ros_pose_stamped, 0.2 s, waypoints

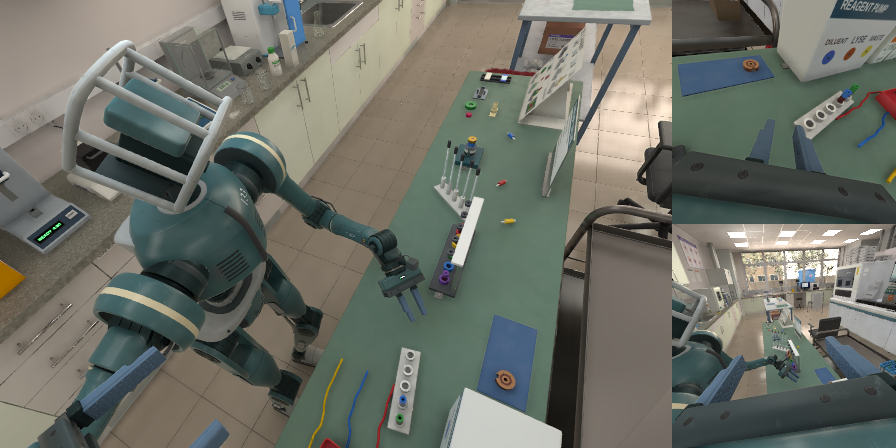R 308 -331 603, 38 92 -10, 92 -36 15, 110. L 516 48 90, 55 -61 -57, -74 -67 0, 27. Base. Camera 512 -354 924, -27 60 -75, 95 28 -12
right_pose: {position: {x: 0.3082, y: -0.3313, z: 0.6033}, orientation: {x: -0.584, y: -0.460, z: -0.583, w: 0.329}}
right_gripper: {position: 0.1100}
left_pose: {position: {x: 0.5159, y: 0.0483, z: 0.0898}, orientation: {x: 0.811, y: -0.359, z: 0.422, w: 0.187}}
left_gripper: {position: 0.0265}
base: {forward: 0.0000, left: 0.0000, turn_left: 0.000}

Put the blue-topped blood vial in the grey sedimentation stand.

right_pose: {position: {x: 0.3082, y: -0.3315, z: 0.6032}, orientation: {x: -0.584, y: -0.460, z: -0.583, w: 0.329}}
left_pose: {position: {x: 0.5074, y: -0.0057, z: 0.0899}, orientation: {x: 0.787, y: -0.410, z: 0.410, w: 0.213}}
base: {forward: -0.0002, left: 0.0003, turn_left: 0.000}
